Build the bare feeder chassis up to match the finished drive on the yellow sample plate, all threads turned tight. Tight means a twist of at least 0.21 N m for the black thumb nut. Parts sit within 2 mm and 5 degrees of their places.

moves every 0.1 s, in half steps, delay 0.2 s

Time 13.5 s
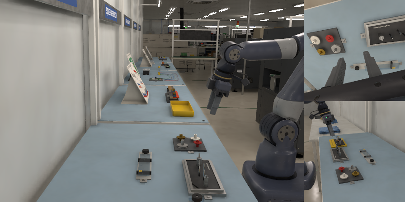C511 R560567534477597512499513401040e656495532

R476522510465578504500
R475522513468580503500
R475524515468578503500
R473524519468578503500
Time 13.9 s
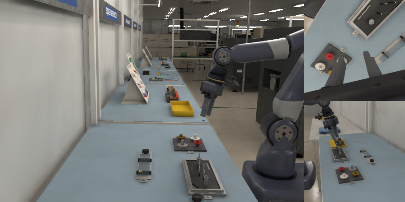C511 R555571535478597500443487419040e650493528

R472526523468580503500
R471528527468582503500
R472528531468580503500
R473528534468578501500
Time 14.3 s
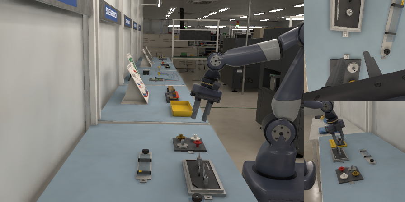C511 R549577539473596491409471471040e642492526

R474532538466578500500
R475534543466580500500
R476534545468580501500
R477536549468578503500
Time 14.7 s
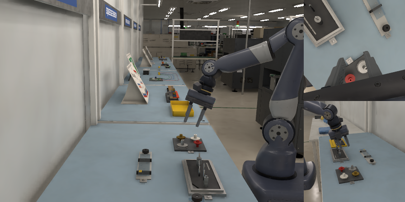C511 R543583547465592486411471535040e633490526

R480540554466578502500
R484538554468572501500
R488534547474562503500
R493526538479548502500
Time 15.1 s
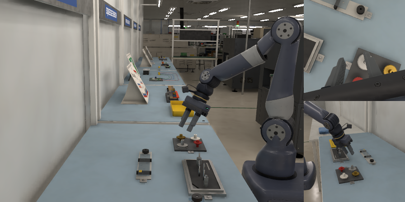C511 R538593559454588486453489587040e621490532

R496520528485534502500
R497512518492520500500
R500504506498508499500
hold
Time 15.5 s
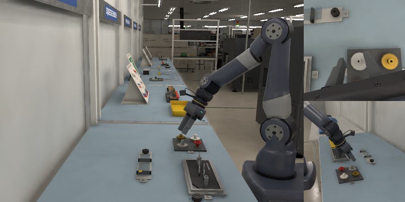C511 R537597566450586489478500598040e617490535

hold
R500502500
R500514500
R500528500
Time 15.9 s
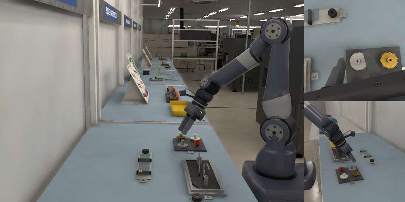C511 R537597566450586490480500598040e616490536

R499538502
R501538502499500502500
R502532501
R502524501
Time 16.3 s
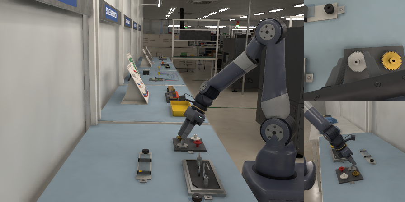C511 R537604566450586489479500598040e612491539

R500512500
hold
hold
R502500501
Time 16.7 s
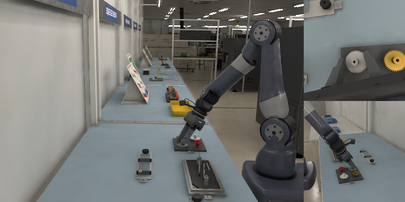C511 R537608566449586489479500598040e608492542

hold
R500500500500500500460
hold
hold
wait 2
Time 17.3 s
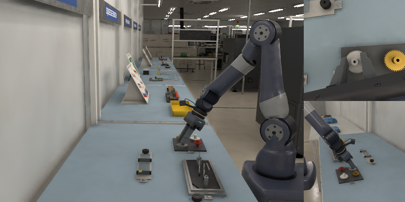C511 R537608566449586489479500598023e608492542

hold
R502494501
R500472500500498500500
R501446498500494500500
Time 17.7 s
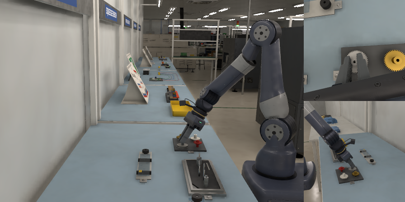C511 R537608566449586489479500598013e608492542

R503426482500482500500
R505418462500470500500
R508436431500464500500
R511466407500466500500
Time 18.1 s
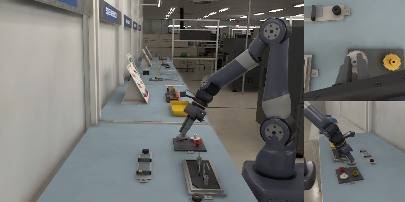C511 R537596563451586485470500595013e615490536

R515486394498466499500
R515494388498468499500
R515500388498468499500
R515500386498468499500
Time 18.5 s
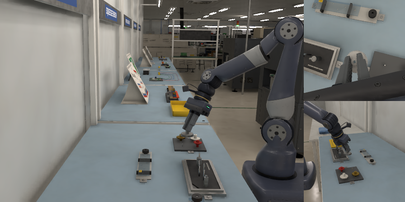C511 R540589543457586473447500585013e625490529

R517500388498468499500
R517498388499468502500
R515500388498468501500
R515500386498470499500
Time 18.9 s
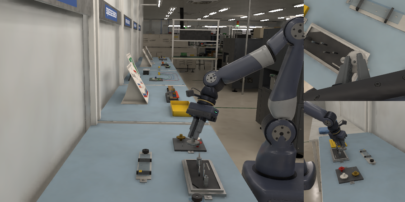C511 R543589519464586464429500570013e631490528

R517500388498470499500
R518502391498470499500
R513508406498472499500
R509516428498478499500
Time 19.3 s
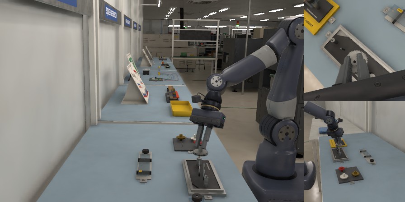C511 R546589495473586457415500552013e630490530

R506518460
R502516486
R500512500
R501510502
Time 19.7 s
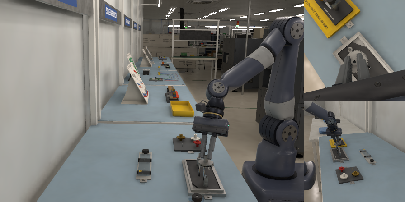C511 R548592482479586454409500541013e623490529

hold
R499500502
hold
hold
hold
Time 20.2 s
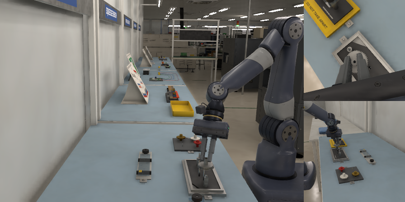C511 R548594482479586453409500541013e621490529

R497504503499498502500
R494508505501498502500
R497508503
R500508500
R502508501
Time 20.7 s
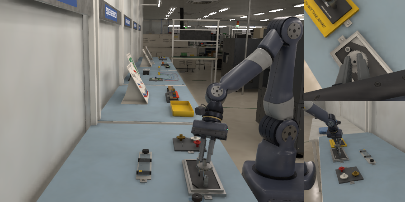C511 R547595482479586454409499541013e620490528

R501508502
R499510502
R499512502
hold
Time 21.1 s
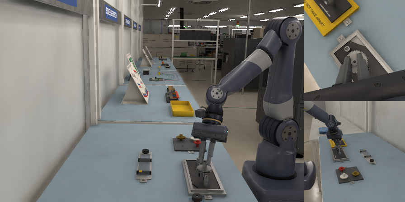C511 R547597482479586454409499541013e618490528

hold
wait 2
R502508501
R502518501
R499526502
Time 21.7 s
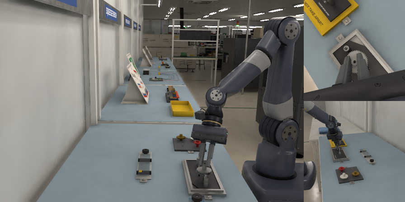C511 R547599483479586454409499541013e617490527

R499528502
R499524502
R502514501
R502508501
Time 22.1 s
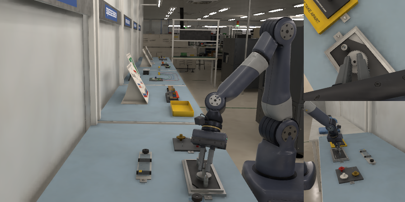C511 R547604483479586454409499541013e612491526

hold
hold
R499500502500500500511
hold
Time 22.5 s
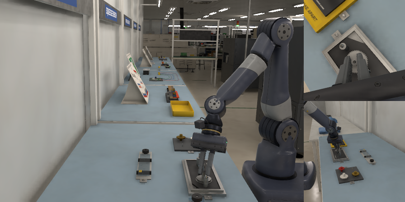C511 R547606482479586454409499541013e610491525

hold
hold
R502494501
R501472502500504500500
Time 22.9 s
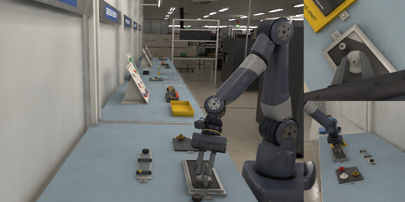C511 R547606483479586454409499541024e610491525

R500450506500510500500
R500440527500520500500
R499442552500530500500
R501460580500534500500
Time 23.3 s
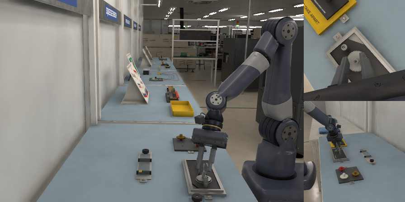C511 R547601483477586455410499544024e616490527

R505482597500534500500
R505494608500534500500
R504500612500534500500
R506502614502534501500
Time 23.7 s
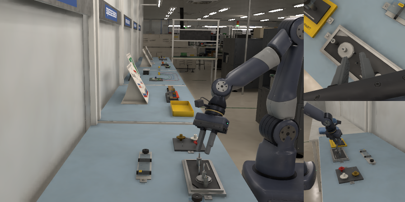C511 R548592499467586461423499564024e632490531

R506502612502534501500
R506502612502534501500
R506502612500534500500
R506502614500534500500
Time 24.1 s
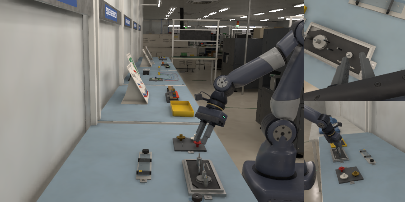C511 R549592522457585470441499581024e639491527

R506502614502534499500
R508502615502534499500
R508502615502534501500
R507502617502534501500
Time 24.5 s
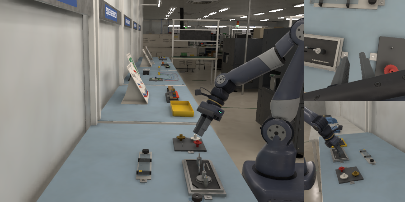C511 R550592546451585481464500593024e636491523

R508504613502534501500
R509512611502534501500
R506522600501532498500
R504534570501524498500
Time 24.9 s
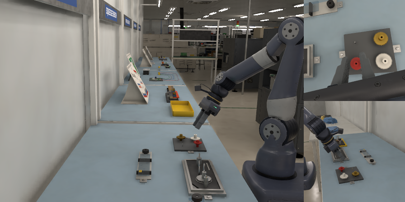C511 R552592570448585494488499599024e628490526

R503540538502514501500
R502528515502508501500
hold
hold
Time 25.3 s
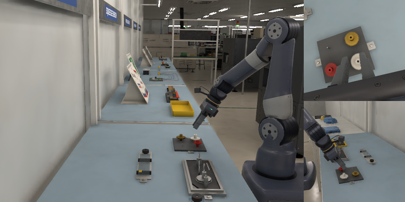C511 R554598586448585503505500600024e620490536

hold
R501518498
R501536498
R500540500
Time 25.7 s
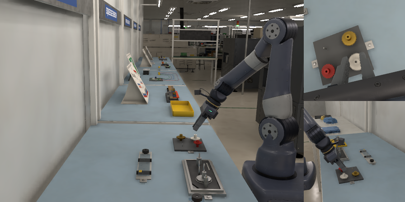C511 R554600586448585504507499600024e619490536

R501532498
R501518498
hold
hold
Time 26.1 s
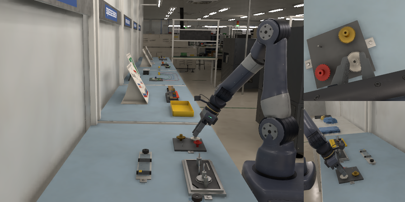C511 R554607586448585504507499600024e615491542

R500500500500500500476
hold
hold
hold
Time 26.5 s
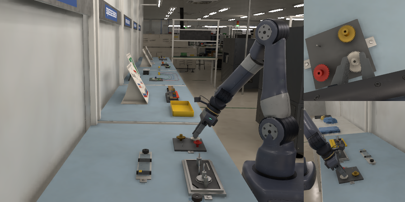C511 R554608586448585505507499600020e615491543

R500494500
R500472500498496499500
R501446498500492500500
R499426483500482500500
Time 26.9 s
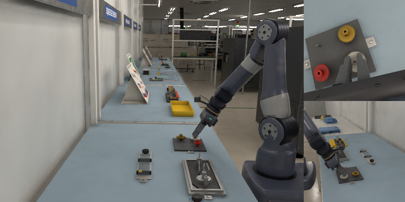C511 R554608586448585504507499600013e615491542

R496422463500470500500
R494440436501464498500
R491464412500464500500
R488484394498464499500
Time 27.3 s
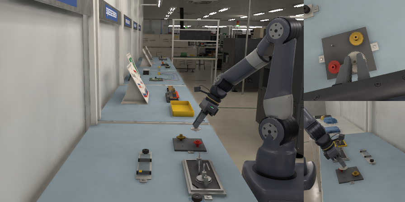C511 R553594582448585497494499600013e622490532

R487496388498466499500
R489500384498466499500
R489500384498466501500
R489500384498466501500
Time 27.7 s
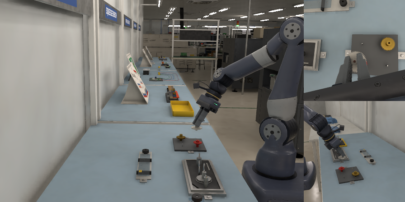C511 R551589560451586485468499595013e631490524

R488500386500468500500
R490500385500466500500
R490500386498466501500
R490500386496468501500
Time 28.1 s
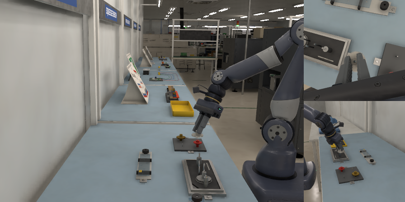C511 R548589536457586474446498584013e637491524

R490502385498468499500
R490502386498466499500
R491504391498466499500
R494514408498472499500
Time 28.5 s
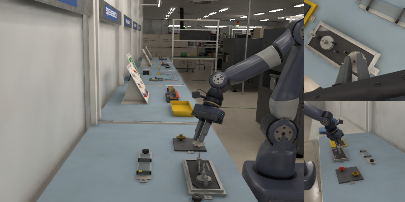C511 R546589512465586464427499568013e635490529

R494524429498478501500
R497524462498488501500
R498518487
R500512500
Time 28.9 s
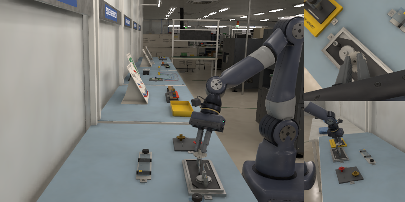C511 R545592492473586457414499551013e625490530

R499508502
R499506502
hold
hold
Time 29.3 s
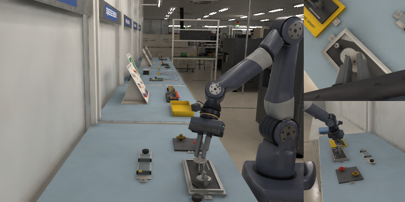C511 R544595490474586456413499550013e622490529

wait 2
R502504501498500499500
R502508501
R500510500
R500510500
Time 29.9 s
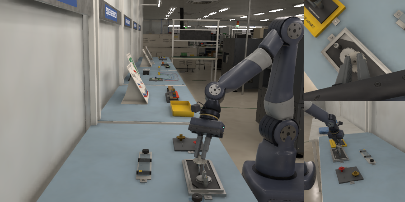C511 R544595490474586456413499550013e621490529

R500512500
R499512502
R499508502
hold
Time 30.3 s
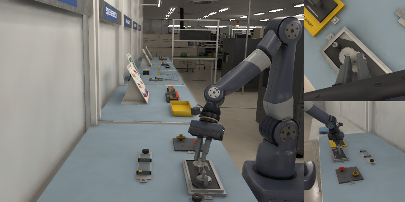C511 R544598490474586456413500550013e619490528

hold
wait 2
R502508501
R502516501
R500524500
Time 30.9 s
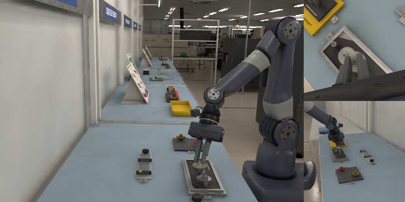C511 R544599490474586455413500550013e618490528

R499530502
R502526501
R502518501
hold
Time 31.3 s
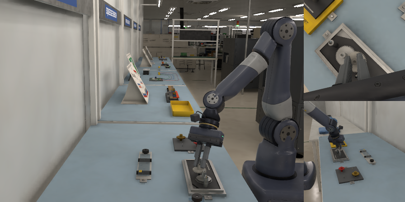C511 R544604490474586455413500550013e613490527

hold
hold
R499502502500500500511
hold
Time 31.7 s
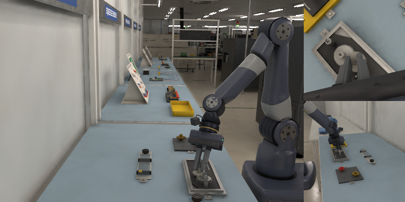C511 R544606490474586455413500550013e611491527

hold
R502498501
R501484502
R499458504500504500500
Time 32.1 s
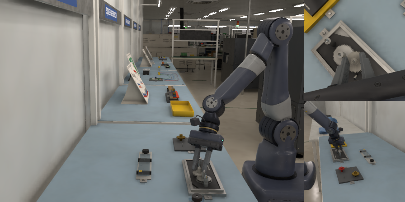C511 R544607490474586456413500550024e611491527

R496440520498514499500
R495434546500526500500
R494448577500534500500
R491474600500534500500
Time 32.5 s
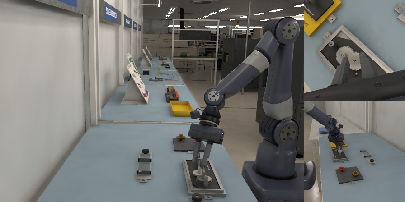C511 R544599492472585456416500554024e619490528

R490494610500532500500
R489500616500532500500
R491500616502532501500
R491502616502530501500
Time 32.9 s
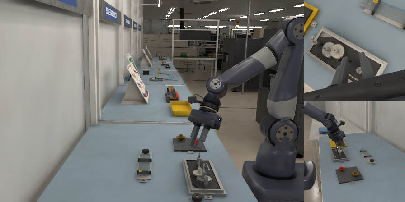C511 R542592511462585464431500573024e630490529

R491502614502530501500
R490502618501532498500
R490502618501532498500
R491502616502532501500
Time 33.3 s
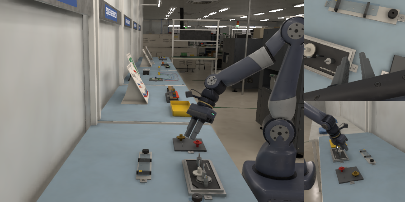C511 R541592536455585474450500586024e628490528

R492502617502532501500
R492502617502530499500
R491508614502530499500
R493516608502530501500
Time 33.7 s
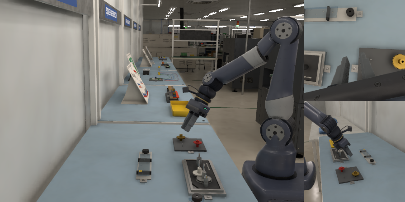C511 R539592560450585485471500596024e622490532

R494528590500528500500
R498540556500520500500
R499536525502510501500
R500518508
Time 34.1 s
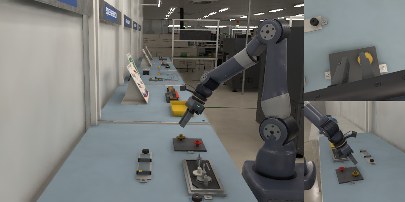C511 R538595583448585496492501600024e613491540

hold
hold
R500516500
R500534500501502498500
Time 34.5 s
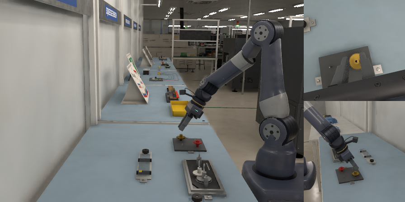C511 R537600586448585498497500600024e610492544

R500538500
R501530498
R501516498
hold
